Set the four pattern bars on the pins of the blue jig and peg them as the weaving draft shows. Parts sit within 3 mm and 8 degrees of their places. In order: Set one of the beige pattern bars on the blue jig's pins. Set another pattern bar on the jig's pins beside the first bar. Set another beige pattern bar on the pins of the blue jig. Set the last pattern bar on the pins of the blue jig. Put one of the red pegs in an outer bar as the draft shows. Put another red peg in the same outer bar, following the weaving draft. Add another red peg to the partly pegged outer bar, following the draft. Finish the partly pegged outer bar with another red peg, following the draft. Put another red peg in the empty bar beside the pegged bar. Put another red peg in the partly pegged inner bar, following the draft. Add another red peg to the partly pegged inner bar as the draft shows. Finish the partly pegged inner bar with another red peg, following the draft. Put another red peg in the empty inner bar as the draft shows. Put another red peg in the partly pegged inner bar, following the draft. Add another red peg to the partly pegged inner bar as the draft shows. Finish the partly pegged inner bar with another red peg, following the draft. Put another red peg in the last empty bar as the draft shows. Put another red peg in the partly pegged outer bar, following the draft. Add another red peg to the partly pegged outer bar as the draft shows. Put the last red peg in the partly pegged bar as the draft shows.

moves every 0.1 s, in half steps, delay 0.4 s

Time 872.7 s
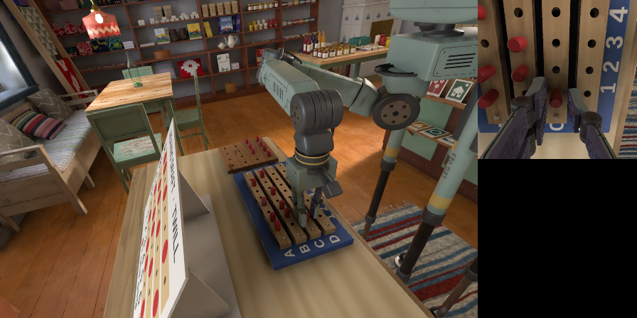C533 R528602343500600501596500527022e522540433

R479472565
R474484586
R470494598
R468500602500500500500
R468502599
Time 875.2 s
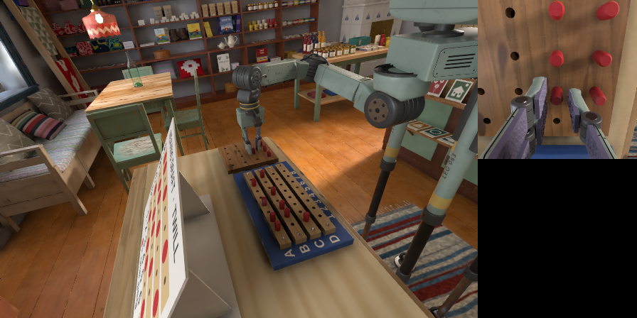C533 R501606430500600500596500527022e566558491

hold
hold
hold
hold
hold
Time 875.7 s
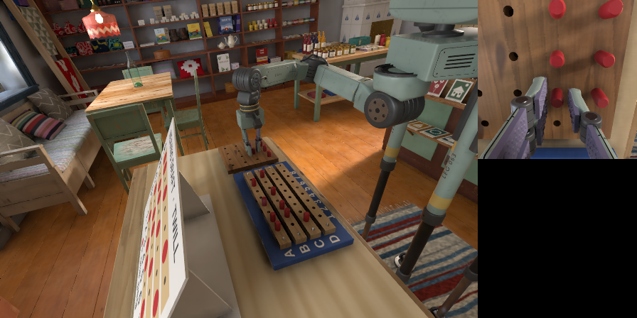C533 R501607430500600500596500527021e566558491

hold
hold
R500498500
R500486500
R500470500
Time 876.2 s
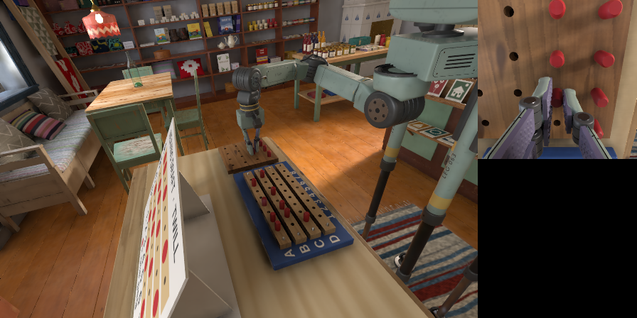C533 R501607430500600500596500527011e566558491

R500454500
R502444496e504452492
R509444474e502434484
R516456448e490442478
R524474421
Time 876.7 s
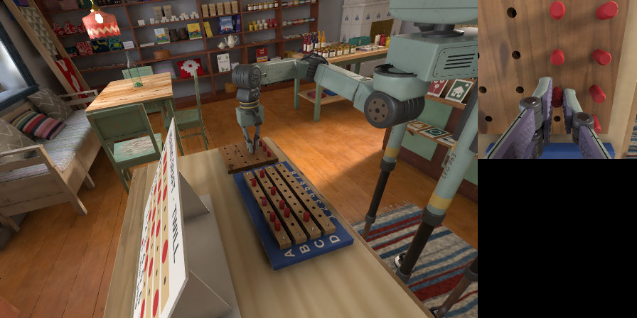C533 R501605430500600500596500527010e566556490

R530488405
R534496397e445494465
R535498394e441494460
R533502395e443484452
R535500394e443478444
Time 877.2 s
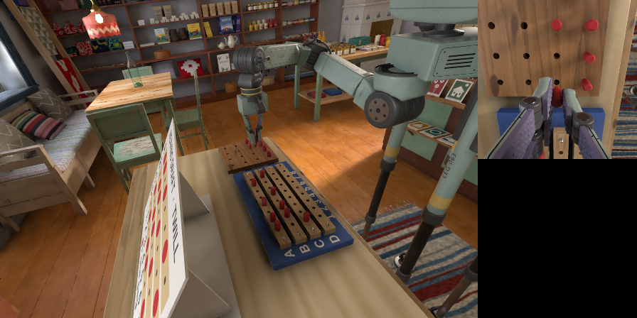C533 R504592420500600500596500527010e564543486

R535500394e443476437
R533500395e440488432
R534502393e434498424
R533502395e429520420
R532510401e435518418
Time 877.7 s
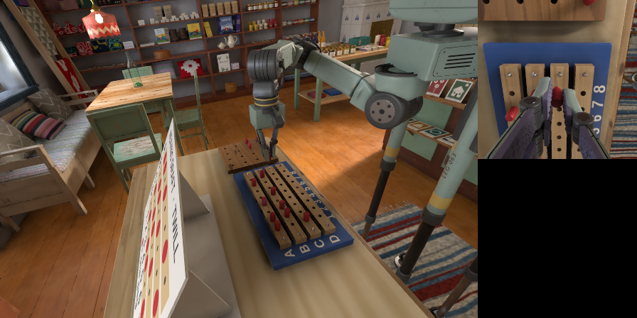C533 R512591394500600501596500527010e549539474

R528518413e451508424
R518526444
R508528473
R501518494
hold
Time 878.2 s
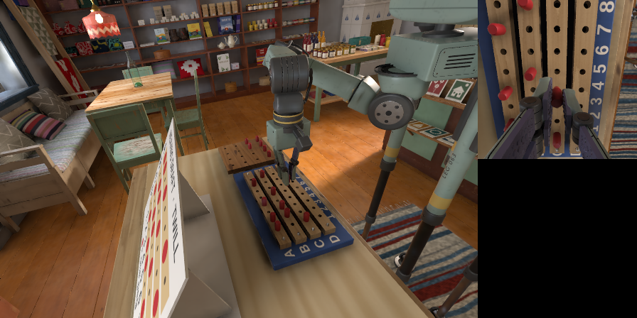C533 R521592366500600500596500527010e531539453

hold
hold
R498504501
R498510501
R500516500
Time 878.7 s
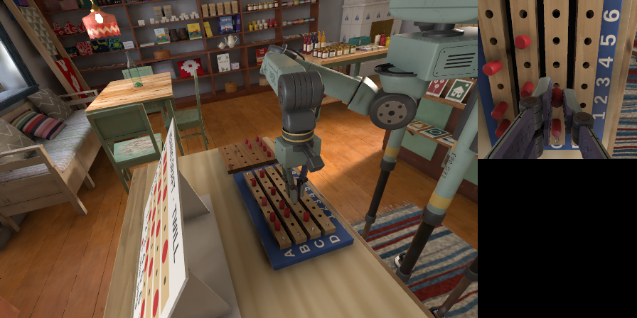C533 R524597356500600500596500527010e527540446

R500518500
R501522502
R501524502
R500526500
R500526500
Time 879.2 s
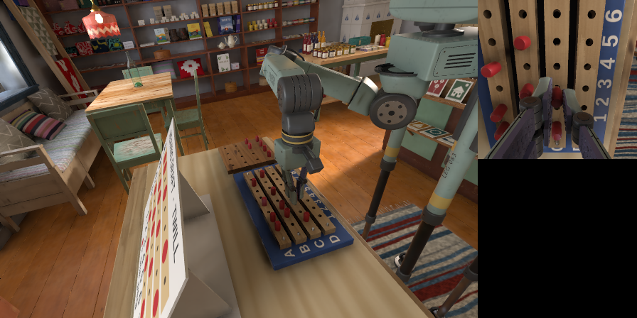C533 R524599356500600500596500527010e527541447

R498520501
hold
hold
R500510500502498499510
R500502500502498499512
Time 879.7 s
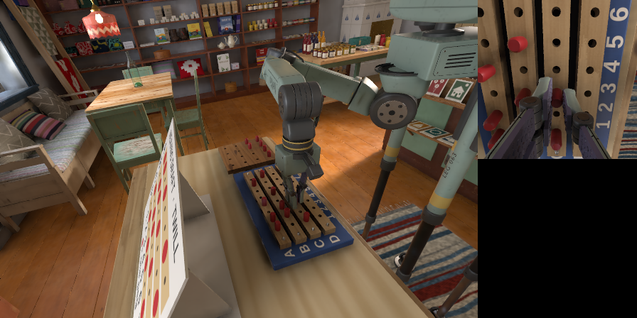C533 R524602356500600500596500527010e526542447

R500500500500500500500
hold
hold
R498496501
R498484501
R498470504
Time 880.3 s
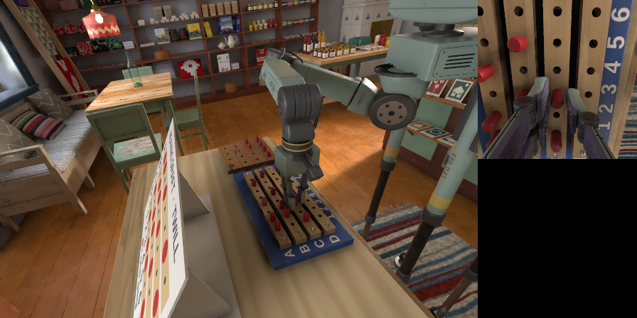C533 R524603356500600500596500528022e526542446

R495462521
R487464545
R476474572
R470488595
R467498605
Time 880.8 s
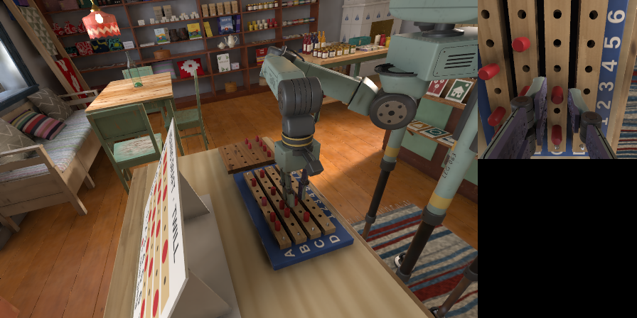C533 R524599357500600500596500528022e527541447

R466500607
R466500607
R466500607
R465500608
R465500608e566504552
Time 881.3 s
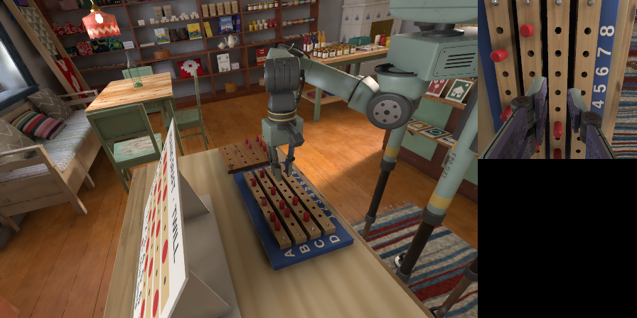C533 R518593376500600499596500528022e537543464

R466500607e570486542
R466500607e564492537
R465502606e551512533
R466506603e541514525
R468520599e545496520
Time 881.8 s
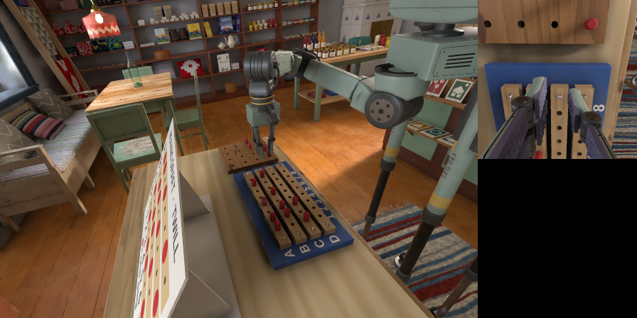C533 R509593405500600499596500528022e554549482

R473536581e536494514
R483548553
R493550522
R498544504
R500534500
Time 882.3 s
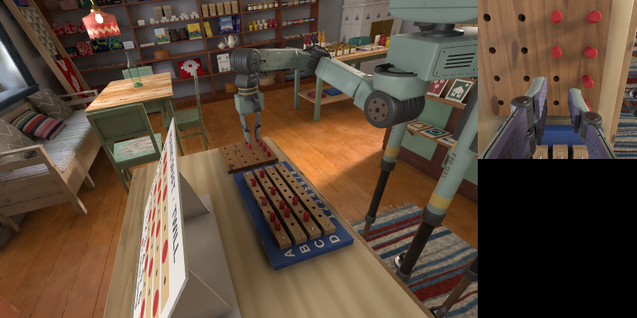C533 R500595433500600499596500528022e568549490

hold
R500504500
R500500500
hold
R500500500500500500477
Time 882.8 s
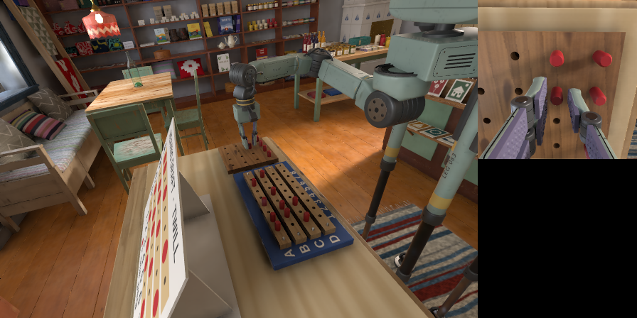C533 R498606440500600500596500528022e571553492

hold
hold
hold
hold
hold
hold
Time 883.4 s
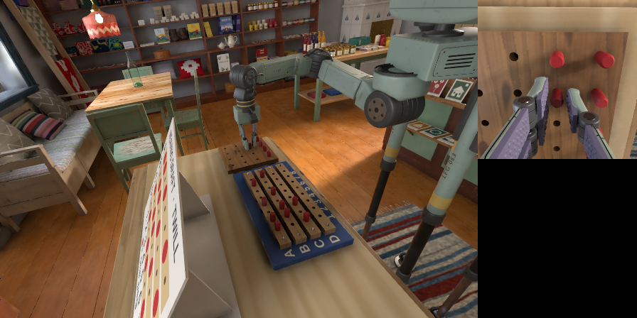C533 R498607440500600500596500528016e571553492

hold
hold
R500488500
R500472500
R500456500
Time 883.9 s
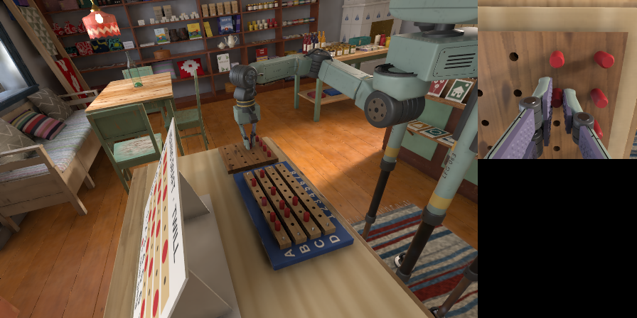C533 R498607440500600500596500528010e571553492

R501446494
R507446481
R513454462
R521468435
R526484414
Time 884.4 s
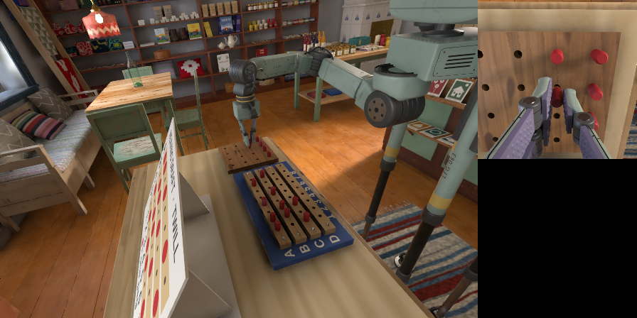C533 R498603440500600500596500528011e571551492

R530494402
R531498399
R530500402
R532500398
R534500400
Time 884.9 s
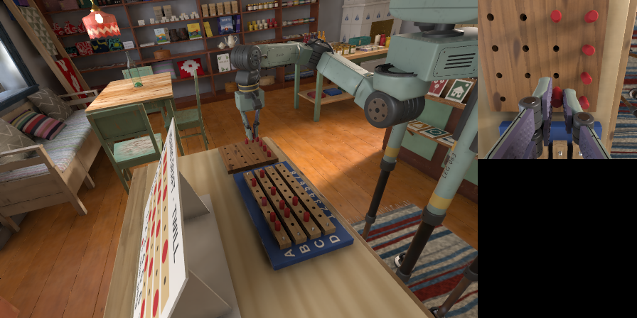C533 R502591427500600500596500528011e567544488

R534500400e440496454
R530500402e432510450
R531502399e434502441
R532502401e441490434
R531502404e436510430
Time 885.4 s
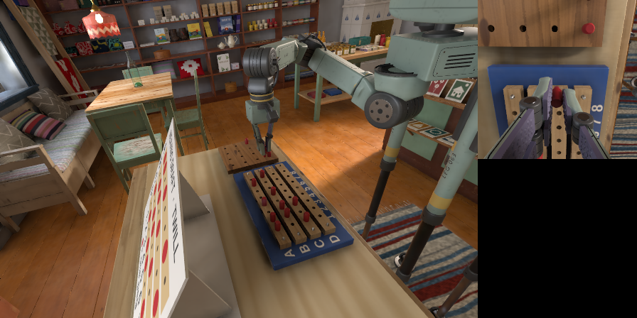C533 R510591400500600501596500528010e555538478

R528510409e437518429
R524522421
R515526451
R508524480
R502518496
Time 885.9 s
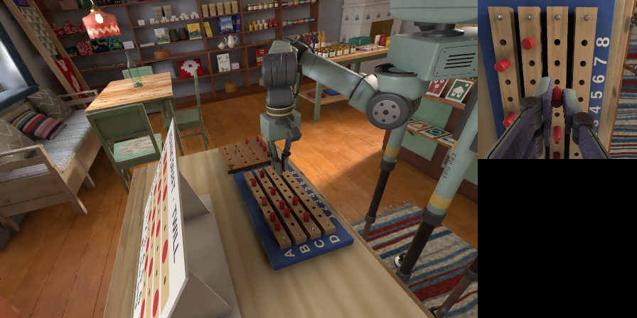C533 R519591374500600501596500528010e538538462

hold
hold
hold
R498504501
R498508501
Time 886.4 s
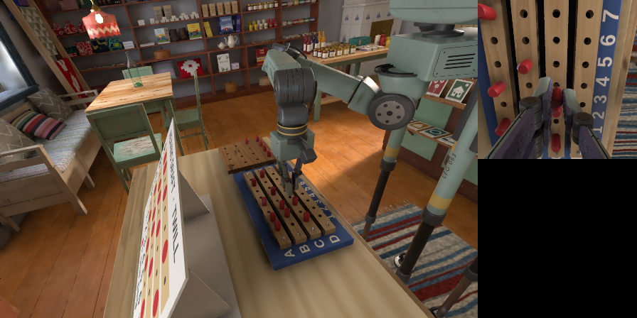C533 R522597363500600500596500528010e530540453

R500514500
R500518500
R500520500
R500524500
R500526500
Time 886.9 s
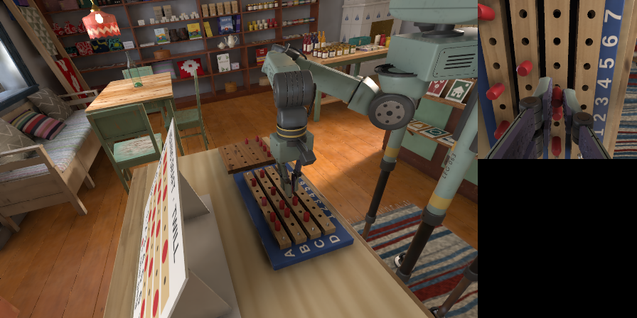C533 R522598363500600500596500528010e530541453

R500526500
R500520500
hold
hold
R500510500502500499510
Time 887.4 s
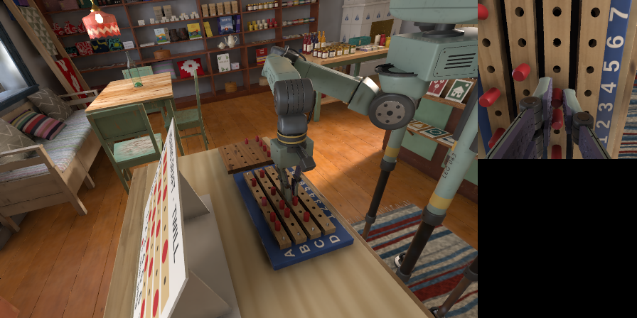C533 R522602363500600500596500528010e530542453

R500502500502500499512
R501500502
hold
hold
R499496498
R499486498
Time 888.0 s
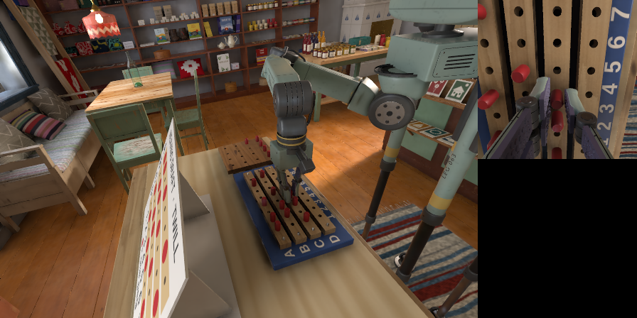C533 R522603363500600501596500528019e530542453

R499472503
R495464518
R489464537
R479472565
R472486587
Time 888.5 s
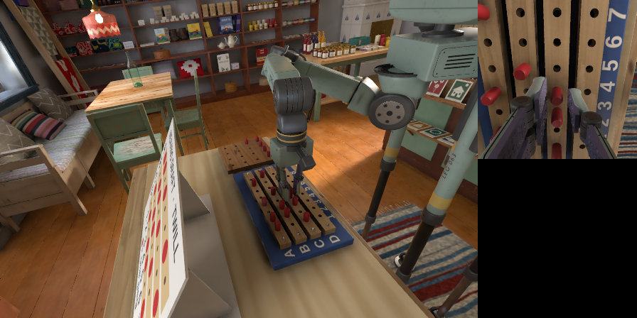C533 R522600363500600500596500528022e530542453

R469496596
R468498602
R468500599
R469500601
R469500601
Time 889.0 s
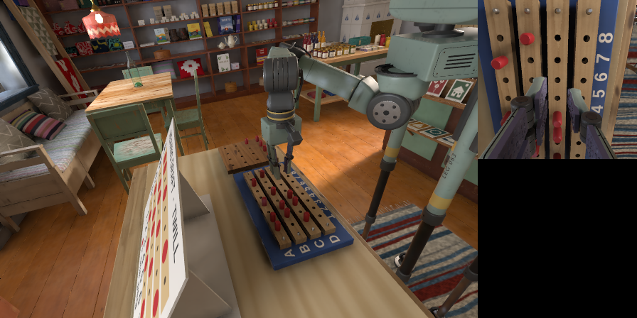C533 R517593378500600500596500528022e537541463

R468502602e560506546
R468502602e566488540
R468500602e559494533
R468500599e549508530
R467500597
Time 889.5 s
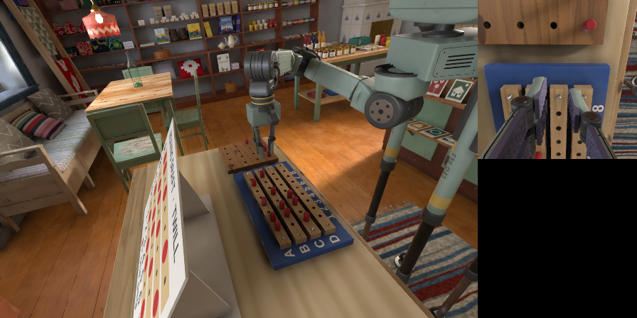C533 R510593402500600500596500528022e552548480

R469502601e541496518
R470508598e541486514
R473524588e532496512
R476540572
R485548542
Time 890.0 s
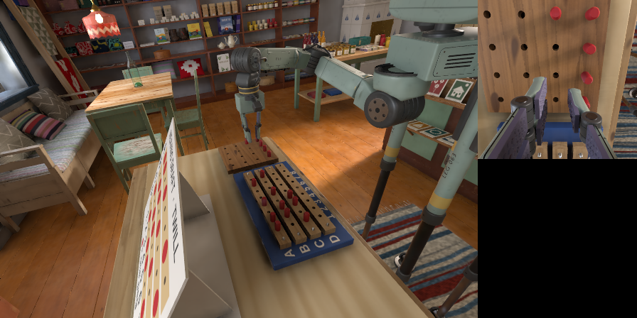C533 R501593429500600500596500528022e567549489

R494548516
R499540503
R502530499
R502516499
hold
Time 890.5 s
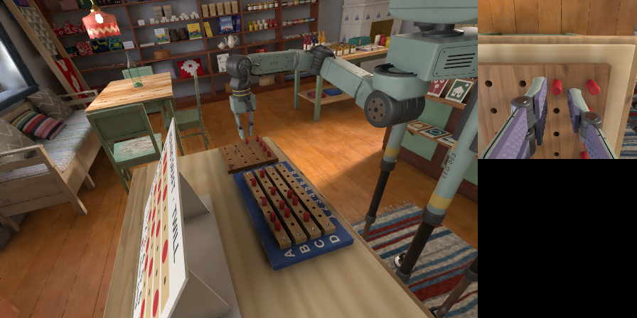C533 R495602450500600500596500528022e574551492

hold
R499500498500500500477
hold
hold
hold
hold
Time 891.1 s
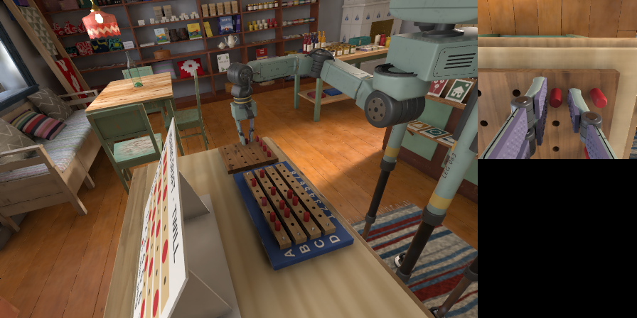C533 R495607450500600500596500528022e574554493

hold
hold
hold
R500498500
R500484500
